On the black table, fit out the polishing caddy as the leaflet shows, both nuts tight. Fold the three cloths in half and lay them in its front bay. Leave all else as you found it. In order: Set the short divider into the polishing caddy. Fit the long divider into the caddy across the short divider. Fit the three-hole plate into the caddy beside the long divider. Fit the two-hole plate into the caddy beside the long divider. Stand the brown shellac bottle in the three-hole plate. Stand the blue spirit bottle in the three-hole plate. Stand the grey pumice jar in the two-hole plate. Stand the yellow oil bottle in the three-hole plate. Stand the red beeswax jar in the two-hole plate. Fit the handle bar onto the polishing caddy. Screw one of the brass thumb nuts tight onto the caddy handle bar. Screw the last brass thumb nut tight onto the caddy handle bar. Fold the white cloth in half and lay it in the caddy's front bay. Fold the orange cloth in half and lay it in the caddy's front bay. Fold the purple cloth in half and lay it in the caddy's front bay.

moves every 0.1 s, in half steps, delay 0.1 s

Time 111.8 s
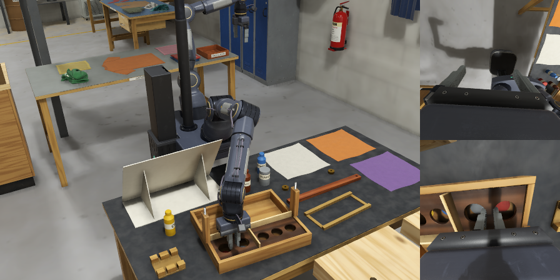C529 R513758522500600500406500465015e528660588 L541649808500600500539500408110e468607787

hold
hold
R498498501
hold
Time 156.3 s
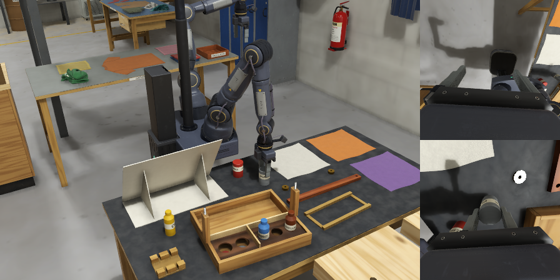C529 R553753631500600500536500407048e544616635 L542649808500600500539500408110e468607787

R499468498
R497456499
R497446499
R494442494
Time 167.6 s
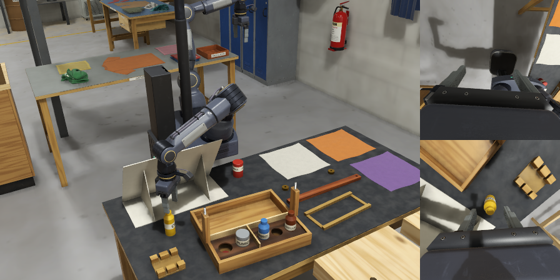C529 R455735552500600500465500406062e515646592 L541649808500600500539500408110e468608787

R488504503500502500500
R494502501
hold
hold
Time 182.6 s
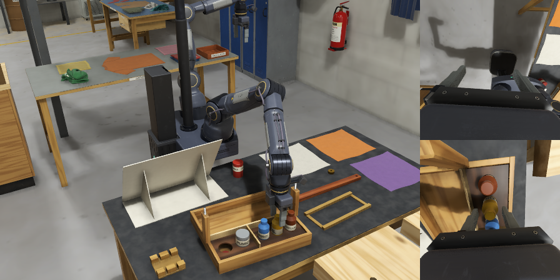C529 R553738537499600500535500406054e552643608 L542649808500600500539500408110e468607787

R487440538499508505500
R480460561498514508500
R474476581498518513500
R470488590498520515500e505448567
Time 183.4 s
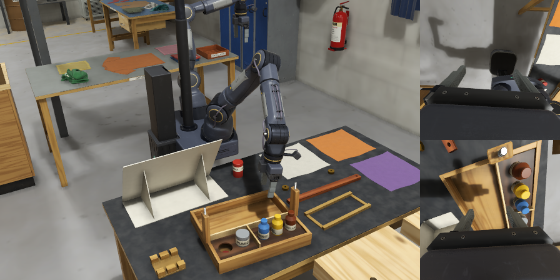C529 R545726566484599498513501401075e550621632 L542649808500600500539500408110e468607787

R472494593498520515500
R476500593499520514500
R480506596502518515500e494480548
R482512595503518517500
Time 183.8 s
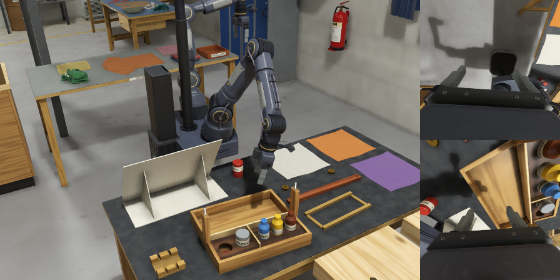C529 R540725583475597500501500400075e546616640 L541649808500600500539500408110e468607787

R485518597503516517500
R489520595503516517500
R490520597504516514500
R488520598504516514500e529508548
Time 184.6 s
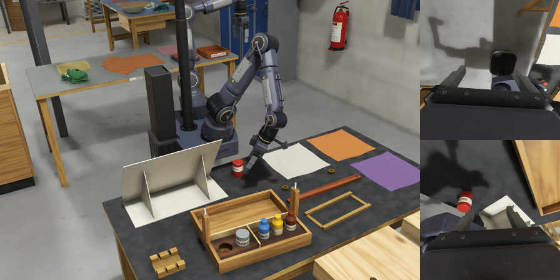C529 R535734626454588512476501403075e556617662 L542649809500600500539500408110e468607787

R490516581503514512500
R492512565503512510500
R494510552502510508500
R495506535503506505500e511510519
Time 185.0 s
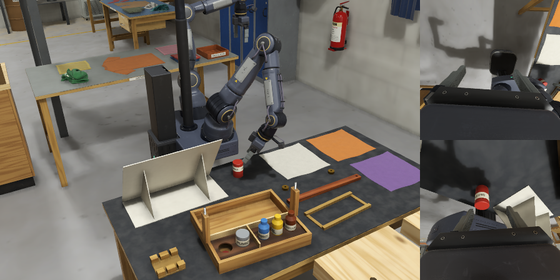C529 R534737641448584518467500406075e559619667 L541649809500600500539500408110e468607787

R498504520
R498502508500502500500
R498500504
hold
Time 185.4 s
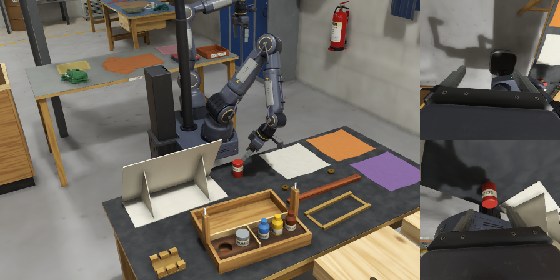C529 R533738646447582520464499407075e560620670 L541649809500600500539500408110e468607787

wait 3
R499500498
R500500496
hold
R499500498
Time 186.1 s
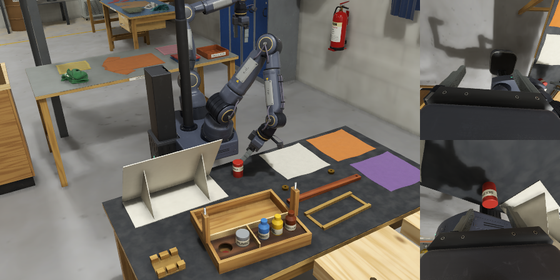C529 R534738646447582520464500407075e560620670 L541649809500600500539500408110e468607787

hold
hold
R496502500500500500493
R492508502
R488514503
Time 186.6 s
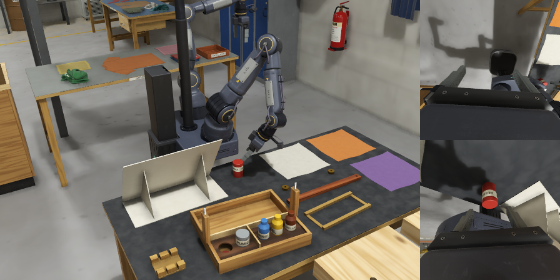C529 R533738646447582520464500407075e561621670 L541649809500600500539500408110e468607787

R484520505
R479528508
R475536508502500499500
R473538509
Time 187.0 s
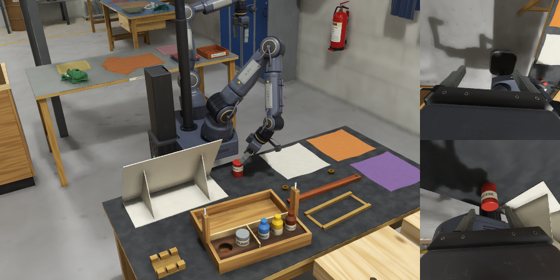C529 R530744647447582520464500407068e566625667 L541649809500600500539500408110e468607787

R473538509
R477532509500500500500
R481526507
R488516503
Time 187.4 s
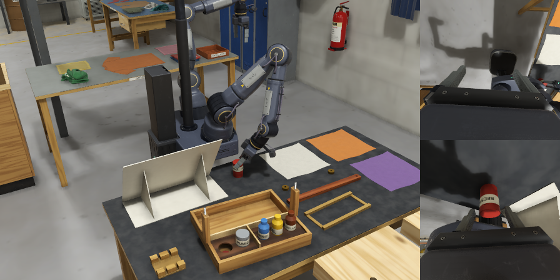C529 R525751649446582521464500407068e572632662 L541649809500600500539500408110e468607787

R492508502
hold
hold
hold
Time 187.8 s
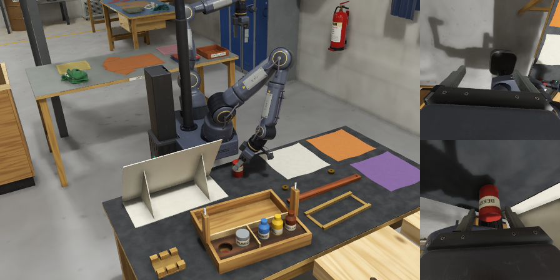C529 R524753650446582521464500407068e573633661 L541649809500600500539500408110e468607787

R497500499
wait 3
R500500500500500500497
hold
hold
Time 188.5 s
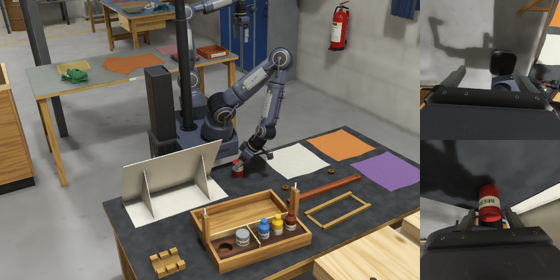C529 R524753650446582521464500407068e573633661 L541649809500600500539500408110e468607787

hold
R497500499500500500497
hold
R497498499500500500497
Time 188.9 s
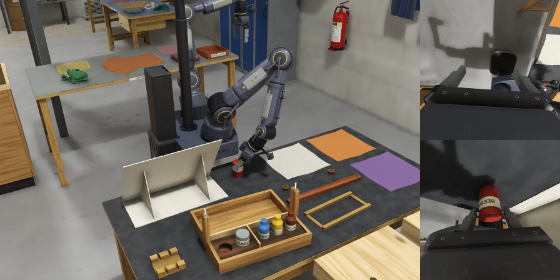C529 R524753650446582521464500407062e573633661 L541649809500600500539500408110e468607787

hold
R499500498500500500497
hold
R498500501500500500497
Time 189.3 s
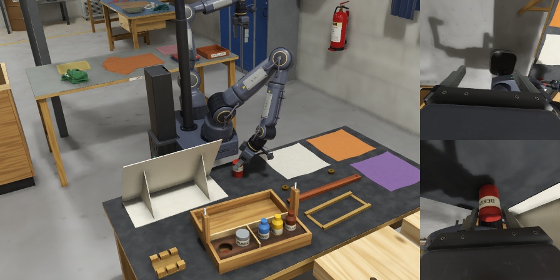C529 R524753650446582521464500407056e573633661 L541649809500600500539500408110e468607787

hold
R497498499500500500497
hold
R499500498502500499497
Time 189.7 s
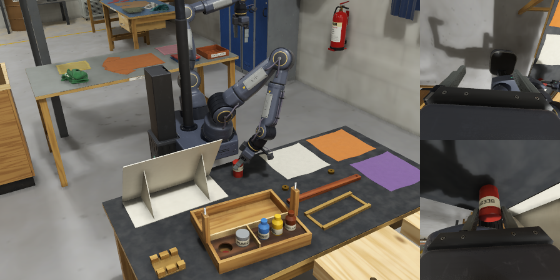C529 R523753650446582521464500407050e573633661 L541649809500600500539500408110e468607787

hold
R500500500500500500497
R500500500500500500497
R498500501500500500497
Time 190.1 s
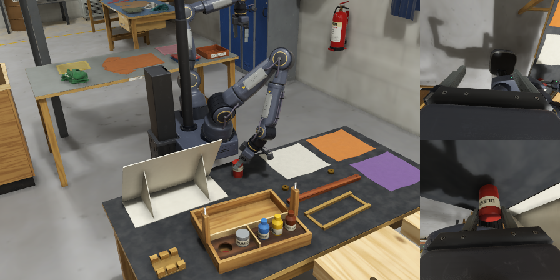C529 R524753650446582521464500407049e573633661 L541649809500600500539500408110e468607787

R497500499500500500497
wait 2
R499494498502500499497
R501484497
R504470495
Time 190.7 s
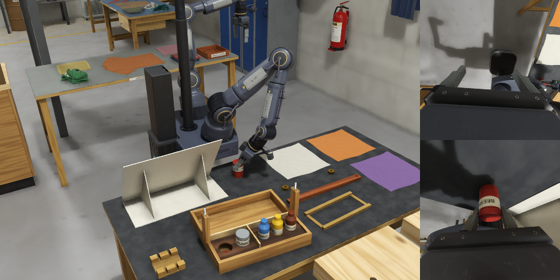C529 R524752649446582521464501407049e572631661 L541649809500600500539500408110e468607787

R506458490e467464527
R505450476500498500500
R502448460500496500500
R496452438500494500500
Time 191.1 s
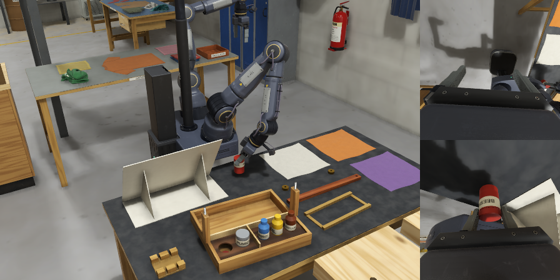C529 R525743646446582521465501406049e564623665 L541649809500600500539500408110e468608787

R489460418500490500500
R485464409500488500500
R486468406498488501500
R485470404498488501500e499502468
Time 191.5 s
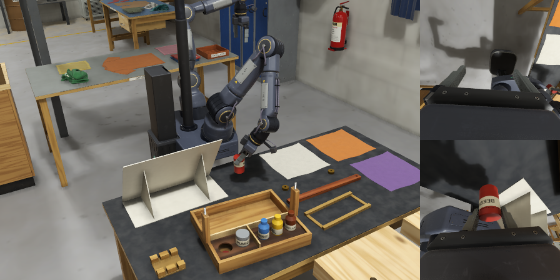C529 R523735629446582517471501404049e559620658 L541649808500600500539500408110e468608787

R482470404500488500500e502506464
R480478403500486500500e501508458
R477486402498482501500e500510453
R475490403498480501500e502514452
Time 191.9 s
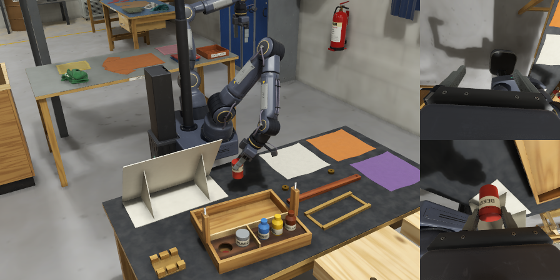C529 R520730611444582513479501402049e559621652 L542650809500600500539500408110e468607787

R473492404500480500500e504516451
R472494402499480498500e502520448
R472494398499480498500
R471492401498480501500
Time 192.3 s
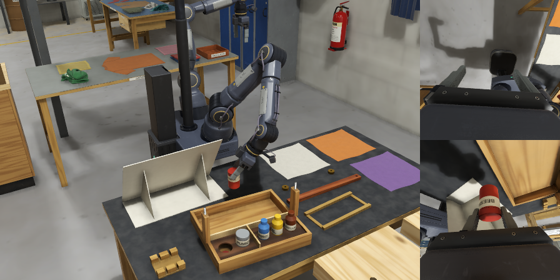C529 R514729588443582504495501400049e559625638 L542649808500600500539500408110e468607787

R472492402498480501500
R475492403499480498500
R474492401499480498500
R473494404498480501500
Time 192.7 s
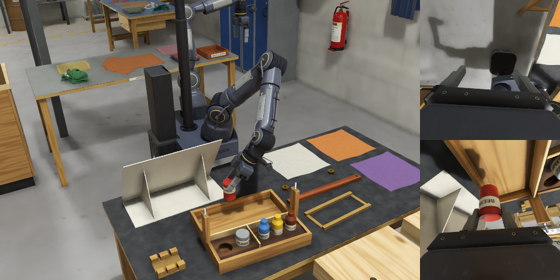C529 R509727570443582497507501400049e558629629 L542649808500600500539500408110e468607787

R475494403498480501500
R481496402499482498500
R485498400499484498500
R488502402500484500500e489544446
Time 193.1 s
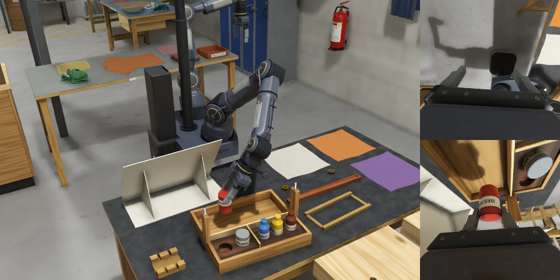C529 R504727546444582488522501402049e554636615 L541649808500600500539500408110e468607787

R494504404500484500500e489550446
R497508409497486499500
R499512419497488499500
R499522443
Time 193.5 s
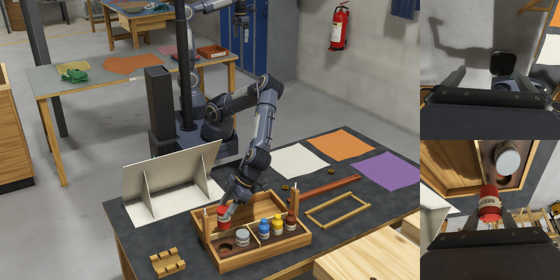C529 R503728528446582483531501405049e551644606 L541649808500600500539500408110e468607787

R498532466499496498500
R499536482
R499534491
R500530496
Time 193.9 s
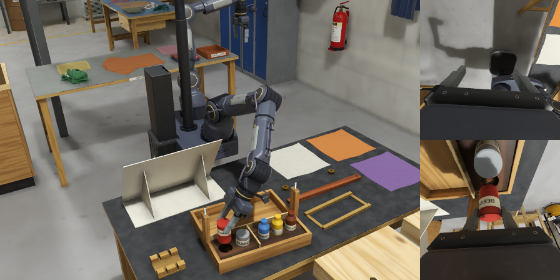C529 R503734519447582481535501406049e549652600 L541649808500600500539500408110e468607787

R501522497
R502514499
R500508500
hold
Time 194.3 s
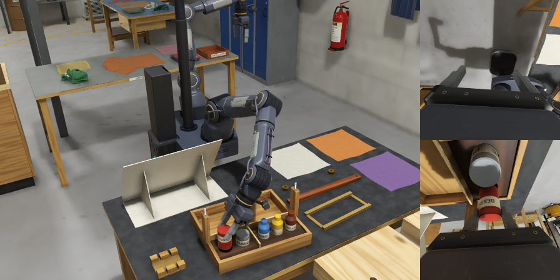C529 R503740518447582480535500406049e549656598 L541649808500600500539500408110e468607787

hold
hold
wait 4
R498498504
hold
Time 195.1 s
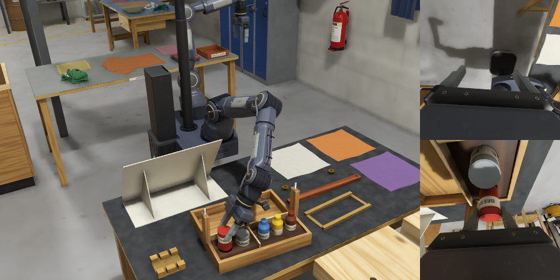C529 R503740518447582480535500406049e549656598 L541649808500600500539500408110e468607787

hold
R498496501
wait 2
R498500501
R498502501
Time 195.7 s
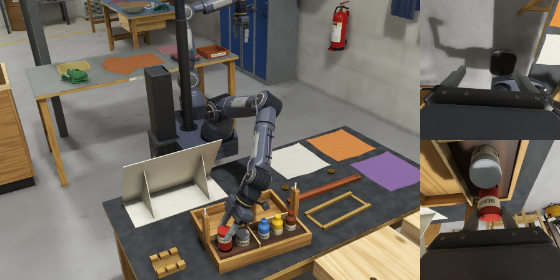C529 R503740518447582480535500406049e549656598 L541649808500600500539500408110e468607787

R498504501
R498504501
R498504501
R498504501
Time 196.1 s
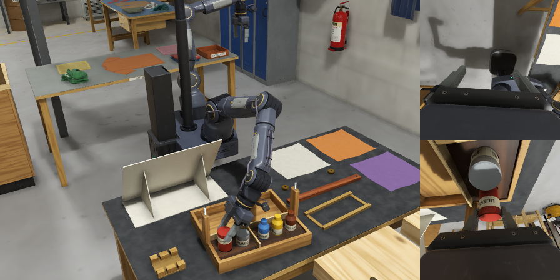C529 R503742518447582480535500406049e549657598 L541649808500600500539500408110e468607787

R498504501
R498504501
R499504503
R498506504
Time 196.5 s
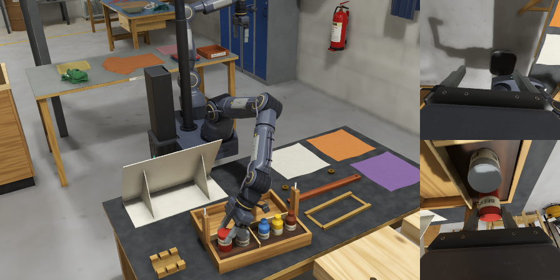C529 R503743518447582480535500406049e549658597 L541649808500600500539500408110e468607787

R497508502
R498510501
R498510501
R499510503
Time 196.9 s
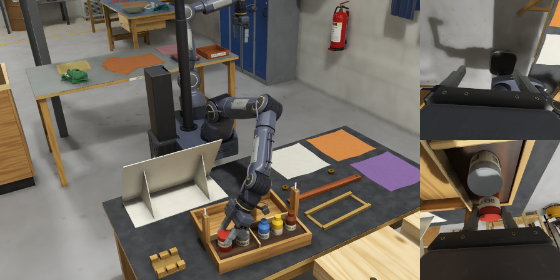C529 R503745518447582480535500406049e549659597 L541649808500600500539500408110e468607787

R498508501
R498508501
R498510501
R498510501
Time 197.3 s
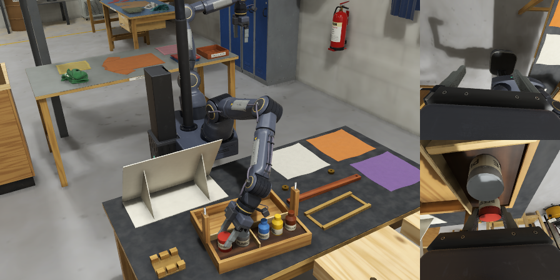C529 R503748518447582480535500406049e550661596 L541649808500600500539500408110e468607787

R498508501
R498506501
R499506503
R499504503
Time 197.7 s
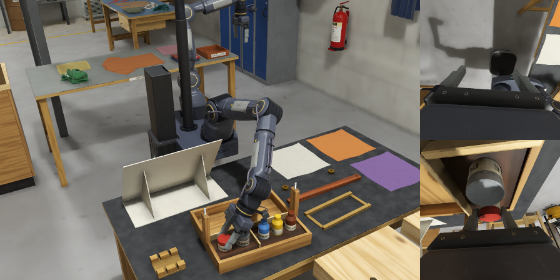C529 R503750518447582480535500406049e550662596 L541649808500600500539500408110e468607787

R498504501
R498504501
R498498501
hold
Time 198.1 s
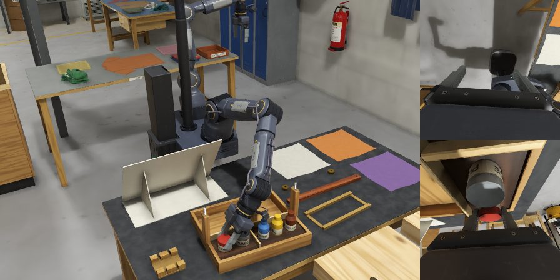C529 R503750518446582480535500406049e550663596 L541649808500600500539500408110e468607787

hold
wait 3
R498498501500500500514
hold
hold
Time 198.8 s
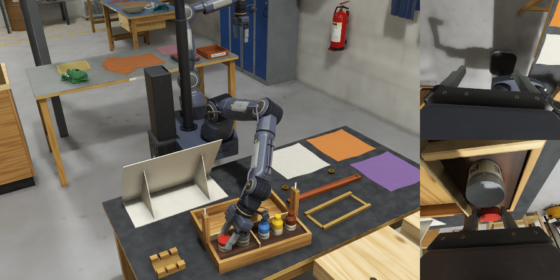C529 R503750518447582480535500406057e550663596 L541649808500600500539500408110e468607787

hold
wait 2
R499492503
R502484503
R505470504
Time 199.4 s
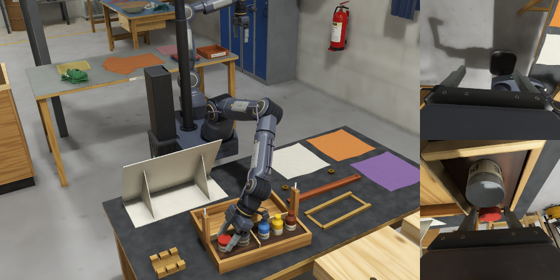C529 R503750518447582480535500406063e550662596 L541649808500600500539500408110e468607787

R506458506
R511444510
R515438517500500500494
R522442533501500495500
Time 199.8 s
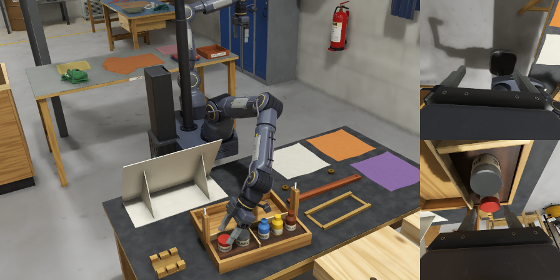C529 R506740520447582480535500406063e551654600 L541649808500600500539500408110e468607787

R527454554504500491500
R535472570506498487500
R539482581507498484500
R540486588506498483500
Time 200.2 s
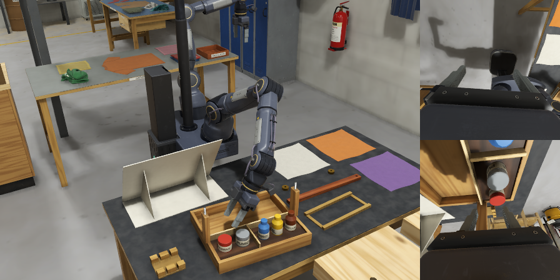C529 R512732531453586482536500407057e551639610 L541649808500600500539500408110e468607787

R539486589507498484500
R537486585509498483500
R539486586509498483500
R540486583507498484500e475448552
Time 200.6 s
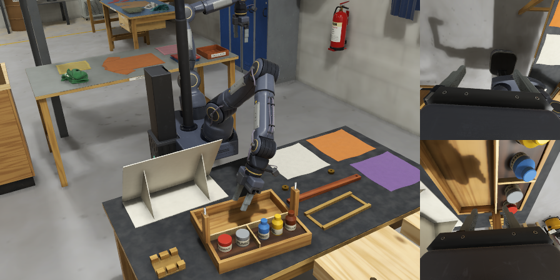C529 R520730547463592485537500407057e548629619 L541649808500600500539500408110e468607787

R543488584507498484496e471452550
R549492575507498484500e471460541
R560498566507498484500
R570506559506498487500
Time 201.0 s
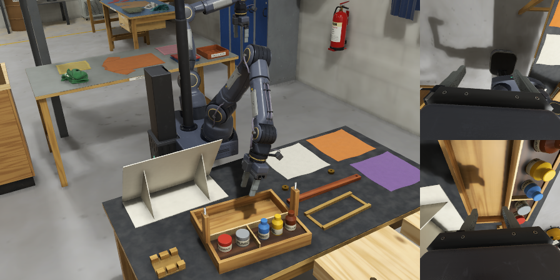C529 R531727566475596489539500408057e541617630 L541649808500600500539500408110e468607787

R577510555506498487500
R579512551506498487500
R581512550506498487500
R579512551506498487500
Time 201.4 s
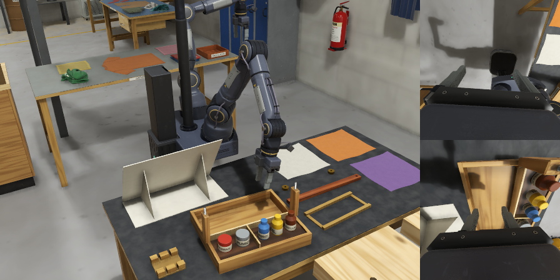C529 R548730577484599493541500409053e541615633 L541649808500600500539500408110e468607787

R579512551506496487500
R580512553506496487500
R579514551507498489500
R578520545506498490500
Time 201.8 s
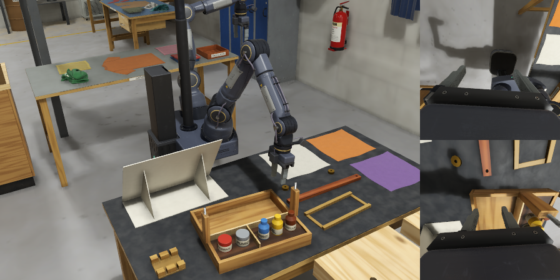C529 R563732587492600496543500410053e542615635 L541649808500600500539500408110e468607787

R577526540503498493500
R576532538501498495500
R575536537e556530511
R569536531502500496500e554532512
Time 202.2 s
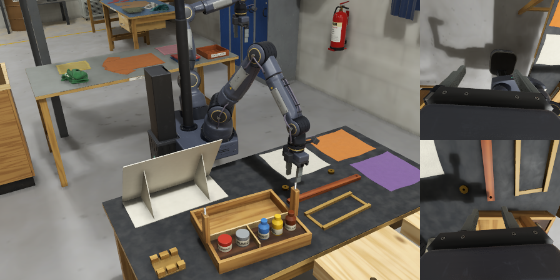C529 R580738596497600499544500410053e550619636 L541649808500600500539500408110e468607787

R563532528
R551526523501500497500
R540520520
R526514512501500497500
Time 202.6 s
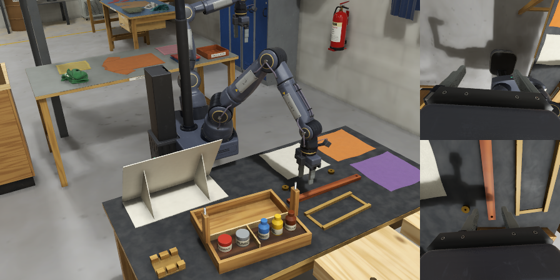C529 R593745601498600500544500410053e560626638 L542649808500600500539500408110e468607787

R514508508
R505502501
hold
R498498501
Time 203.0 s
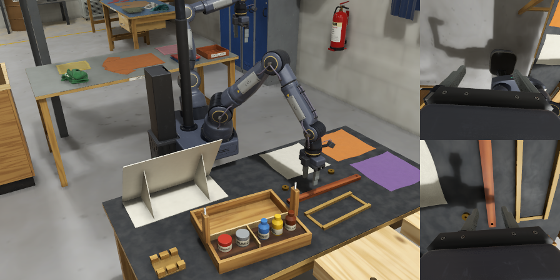C529 R598747603499600500544500410053e563628639 L541649808500600500539500408110e468607787

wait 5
R497498499
hold
hold
R497498499
hold
R498500501499500498496
R504502502
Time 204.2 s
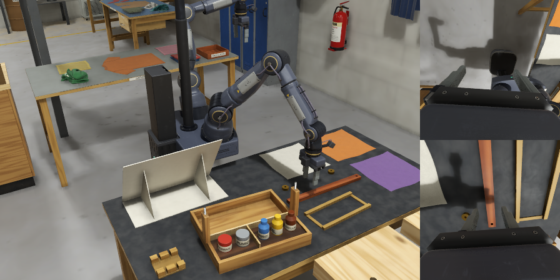C529 R598747603500600500544500410053e563628638 L541649808500600500539500408110e468607787

R510504506
R521510511
R532518518
R548524525
